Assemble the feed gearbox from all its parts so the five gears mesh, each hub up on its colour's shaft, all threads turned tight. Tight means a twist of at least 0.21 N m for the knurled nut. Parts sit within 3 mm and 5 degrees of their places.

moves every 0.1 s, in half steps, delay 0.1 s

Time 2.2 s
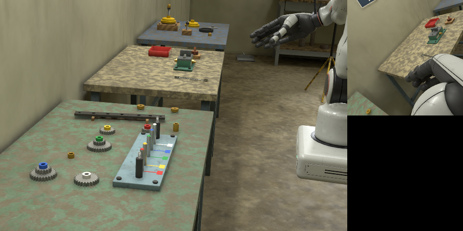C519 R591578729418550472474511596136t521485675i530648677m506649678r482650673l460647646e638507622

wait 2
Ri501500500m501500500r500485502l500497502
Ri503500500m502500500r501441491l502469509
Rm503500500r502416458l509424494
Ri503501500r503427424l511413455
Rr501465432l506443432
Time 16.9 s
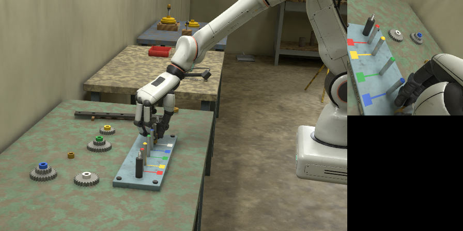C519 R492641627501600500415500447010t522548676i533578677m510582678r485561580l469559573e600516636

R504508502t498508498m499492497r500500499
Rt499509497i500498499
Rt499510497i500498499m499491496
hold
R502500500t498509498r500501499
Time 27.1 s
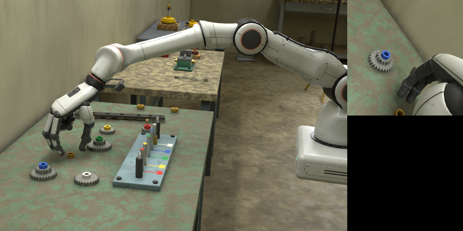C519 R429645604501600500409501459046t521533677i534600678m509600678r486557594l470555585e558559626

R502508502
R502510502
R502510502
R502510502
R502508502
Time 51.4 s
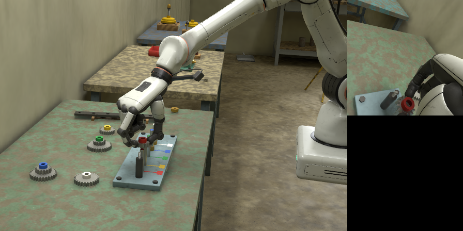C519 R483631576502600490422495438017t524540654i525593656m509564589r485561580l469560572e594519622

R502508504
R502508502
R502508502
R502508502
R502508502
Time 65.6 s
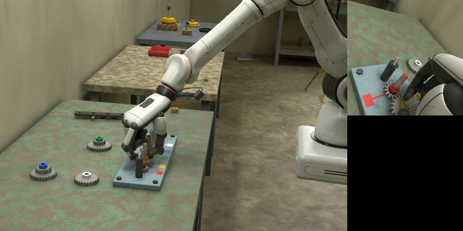C519 R484647587501600491414497448006t524547654i525585656m509564589r486560580l469559572e591521624

R502504502
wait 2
Rt502511495i502490495
Rt501503499i501497499
R502496502t500499500i500501500
Rt500498500i500501500
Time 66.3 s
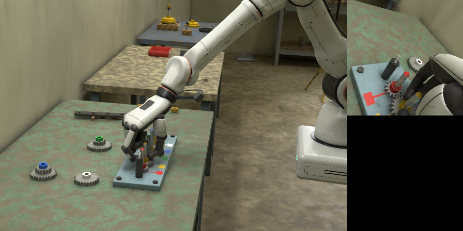C519 R485648587501600491415497448007t525547654i526586657m509564589r486560580l469559572e590521624

R502494502t500498500i500502500
R502492502t500498500i500502500
R502478502t500494500i499507499m500499503r500499502l500499502
R500460502t499489501i498512499m500498509l501497504
R494440504t499489502i498511500m500497511r500498509l501497508
R490434506t499493501m500498510r500499506l501499505
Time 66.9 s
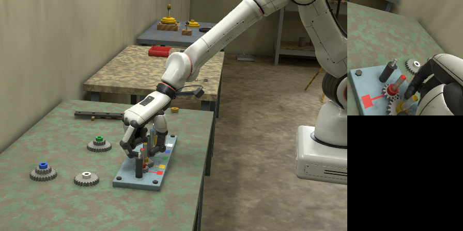C519 R484643587501600491414496448017t524540654i524593656m509563592r486559582l469558574e593520624

R490444508m500500508r500499504l501500503
R492460506t500500499r500500503l501500502
R496478504m500501503
Rr500500503l500500502
Rr499500503l500500503
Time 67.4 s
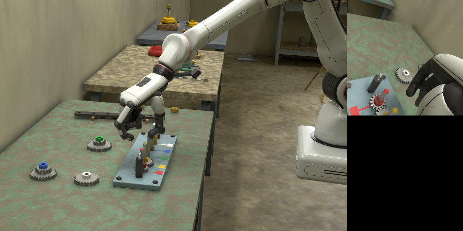C519 R481631589501600491414497448026t524533654i523600656m509562604r486558589l470556581e596518625

Rm500500501
Rr500499502
Rr500499502l501500501 B506495500
B517485500
B529475500
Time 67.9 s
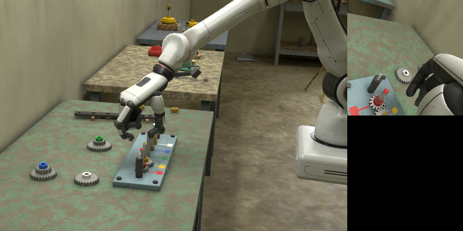C519 R481631589501600492414497448026t524533654i523600656m509562606r486557593l470556584e596518626

B538468500
B542464500
B543464500
B539467499
B533472499
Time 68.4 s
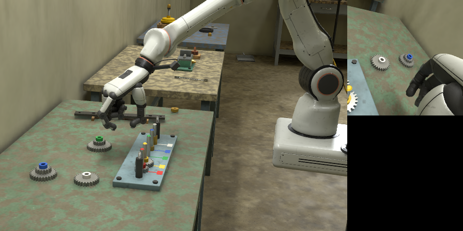C519 R465631611501600491414497448026t524533654i523600656m509562606r486557594l470556584e580518647

B523481500
B511491500
hold
hold
hold
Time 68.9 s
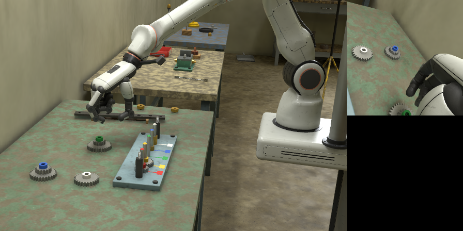C519 R457631622501600491414497448026t524533654i523600656m509562606r486557594l470556584e572518658

hold
hold
hold
hold
R498492504
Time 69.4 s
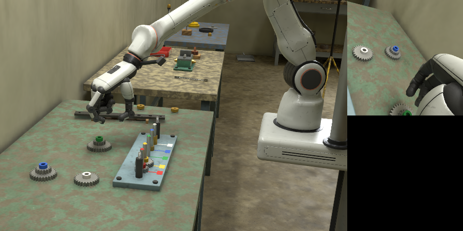C519 R457631622501600491414497449026t524533654i523600656m509562606r486557594l470556584e572518658

R490492506
R478510510
R468536514
R464556515498498502500
R470560516
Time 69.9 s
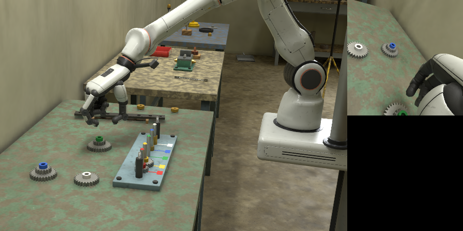C519 R451636624502600491415497448026t524533654i523600656m509562606r486557594l470556584e567521658

R482552512
R492536506
R498518504
hold
hold
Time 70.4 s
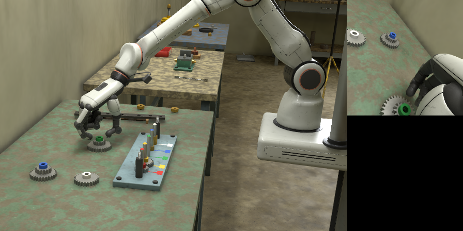C519 R447647626501600491415496448026t524533654i523600656m509562606r486557594l470556584e558527659

hold
hold
R502506502498510500500
R502516504498520498500
R502522502500516498500
R502520502500508500500
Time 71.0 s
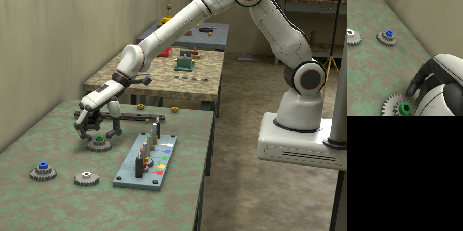C519 R447648626501599490411496454026t524533654i523600656m509562606r486557594l470556584e558527658

R502518502
R502510502
R502504502
hold
Rt499500501
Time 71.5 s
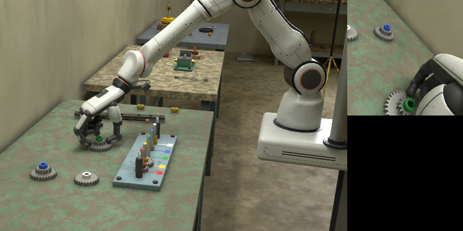C519 R447652626501599490410496458026t524534654i523600656m509562606r486557594l470556584e557528658

hold
Rt499503501i500497500
R502502500t500509501i501492500
Rt501512501i502488500
Rt500507501i501490500
Rt500501499i500497498m500500499r500500499l500500499
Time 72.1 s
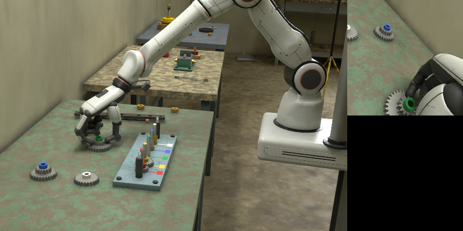C519 R447652626501599490410496458018t524539654i524594657m509562606r486557594l470556584e557528658

Rt501507496i502491494m500500496r500500496l500500497
Rt502514494i503486491m500499495l501500496
Ri503486493m500500495r500500496l501501496
R504496500t502516496i503484494m500500495r500500496l501501496
R508476498500498502500m500500495r500501496
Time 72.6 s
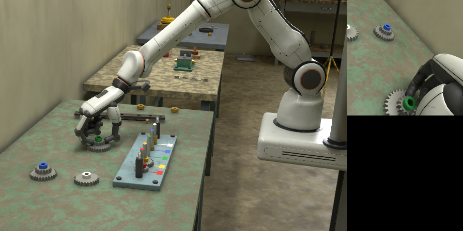C519 R447652626501599490410496458016t524540653i525593655m509561601r486557590l470556581e557528658

R514452494500494502500t502513497i502486495m500500496r500501496l501501497
R532426482500490502500t501511496i501488495m500500496r500501496l500501497
R552414471500484500500t502513495i502487494m500500496r500501496l500501497
R571422461500480500500t502515494i503485493m500500496r500501496l500501497
R581434455500478500500t502516494i503484493m500501496l500501497
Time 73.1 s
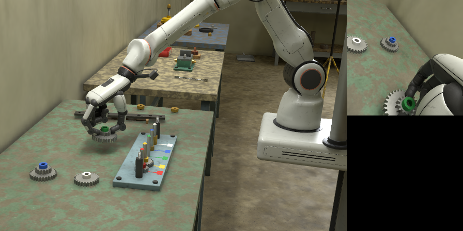C519 R453640622500600490413495451016t524540654i524593656m509562594r486558584l470558576e566521658

R589446449500478498500r499501497
R591452447498476498500m500502498r499502498
R589466449498478498500
R587476451500480496500
R567494465500484496500
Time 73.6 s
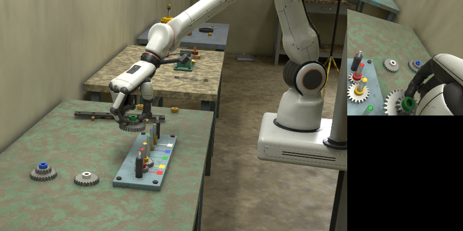C519 R476627609501600490425495434016t524540654i525592656m509564589r486560580l469559573e584512657

R542506479498490498500
R522508490498494498500
hold
hold
hold
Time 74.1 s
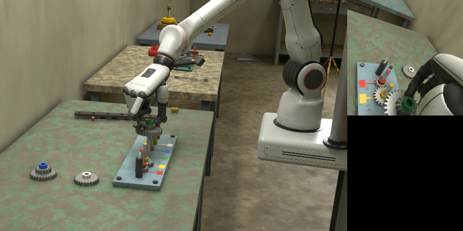C519 R486628603503600491430496428016t524540654i525592656m509564589r486560580l469559573e589511657

R502496500500502498500
R502500500502504496500
R502504500504504496500
R502506502
R502506502
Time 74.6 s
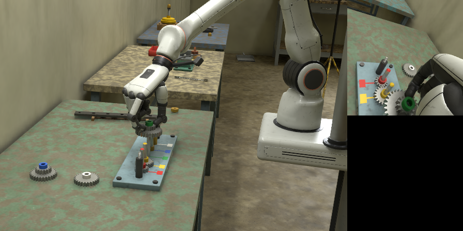C519 R486629603506600492429498430016t524540654i525592656m509564589r486560580l469559573e588511656

R502506502
R502506502
R502506502
R502508502
R502508500
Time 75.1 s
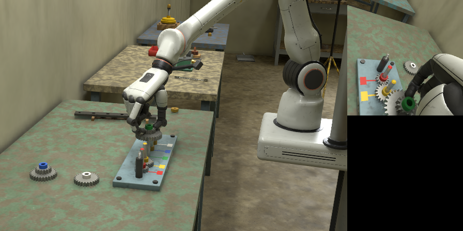C519 R486632603506600493429499430016t524540654i525592656m509564589r486560580l469559573e586511656

R502506502
R502506502
R502508502
R502506500
R502506502
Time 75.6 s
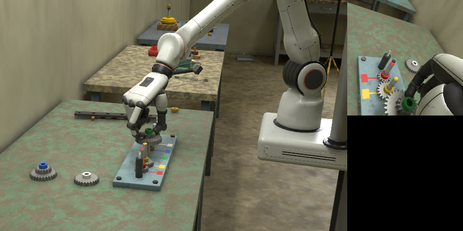C519 R486635603506600492429499430016t524540654i525592656m509564589r486560580l469559573e585512655

R502506502
R502506502
R502506502
R502506502
R502508502
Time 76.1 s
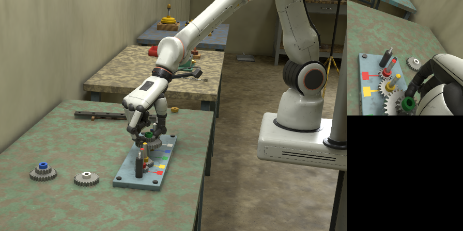C519 R486638603506600492429499430016t524540654i525592656m509564589r486560580l469559573e583513655

R502508502
R502508500
R502506500
R502506502
R502506502
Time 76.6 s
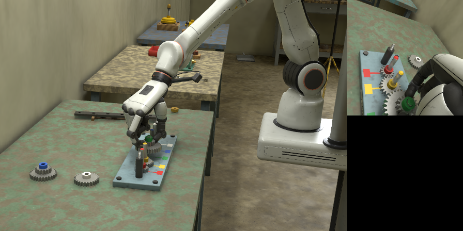C519 R486641603506600492429499430016t524540654i525592656m509564589r486560580l469559573e581514654

R502508502
R502508502
R502506502
R502506502
R502506500
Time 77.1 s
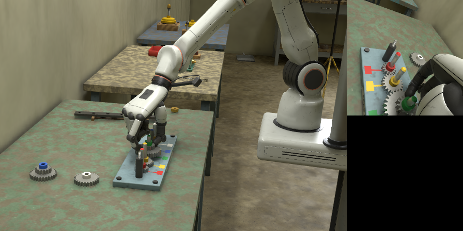C519 R486644603506600492429499430016t524540654i525592656m509564589r486560580l469559573e580514654

R502506500
R502506502
R502506502
hold
hold
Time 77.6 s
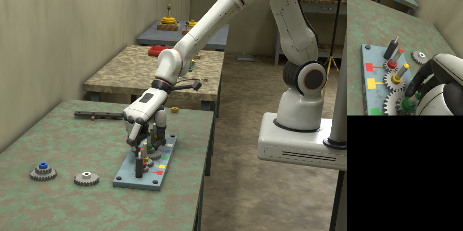C519 R486647603506600492429499430016t524540654i525592656m509564589r486560580l469559573e578515653

hold
R502498500t501510496i501491496
R502496500t500502500i500498500
Rt500499500i500501500
R502494502t500499500i500501500
Rt500498499i500502499
R502492502t500498500i500502500
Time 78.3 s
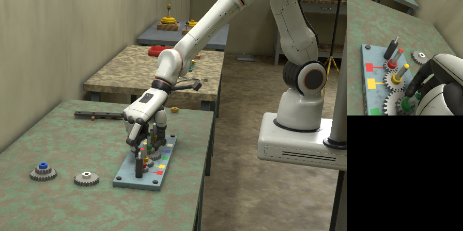C519 R486647602505600492429498430020t524538655i524594657m509564589r486560580l469559573e578515653

R504476502t499493501i499507499m500499505r500499502l500499502
R502454502500502500500t499494501m500499508r500499505l501496504
R492430498500504500500t499496500i499505500m500499508r500499505l501497507
R480414490500504500500m500500509r500498509l501499504
R456420479500508500500t500500499m500499508l501500503
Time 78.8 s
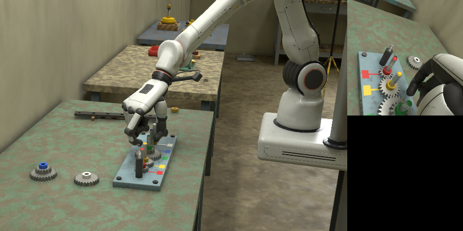C519 R486638602505600492428498431029t523531655i523601656m509563596r486559584l469556577e583513655

R434436471500510500500r500499507l501500502
R418462465500510500500m500500503r500500503l500500502
R411480461498512500500r500500503l500500502
R409500459498514502500m500500501l500500502
R407510459498514504500l501500502
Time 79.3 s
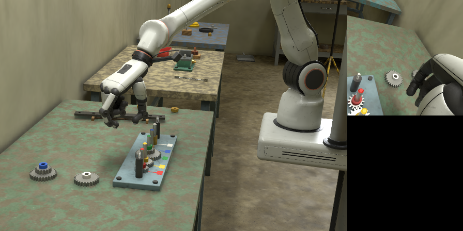C519 R467624594505600492422499438029t523531654i523602656m509562605r486557593l469556581e576516651

R409520459498512504500l501500503
R413524459498512504500
R415530459498514504500
R415534461498514506500
R415542461498512506500
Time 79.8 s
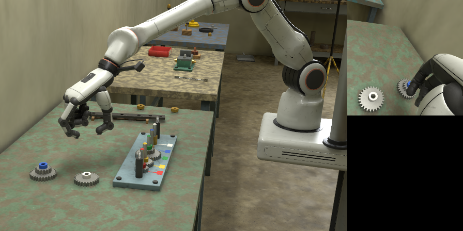C519 R442630583504600491415499448029t523531654i523602656m509562605r486557594l470556584e557531642

R419544461496512504500
R423548463496512504500
R434548469498510506500
R452544477498508506500
R470534486
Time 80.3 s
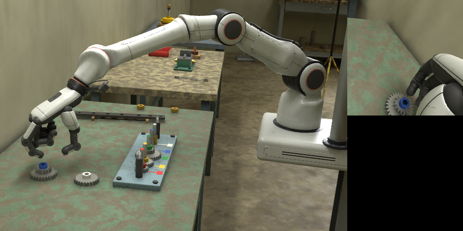C519 R420642573503600490410498457029t523531654i523602656m509562605r486557594l470556584e541556634

R486518494498502504500
hold
hold
hold
R502500504500506502500
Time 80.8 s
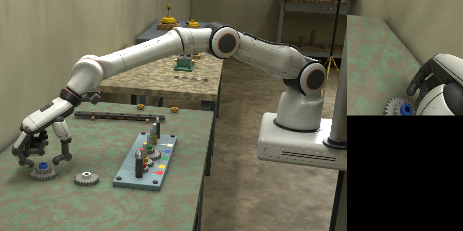C519 R415647571501599490409496459029t523531654i523602656m509562605r486557594l470556584e538564632

R500500506500510502500
R498504506500510502500
R498510506502510500500
R500516504
R502520500
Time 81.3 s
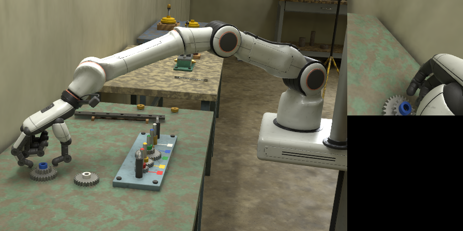C519 R414649572499600490406496467029t523531654i523602656m509562605r486557594l470556584e538563632

R504518502
R504512502
R502504502
Rt500500501
hold
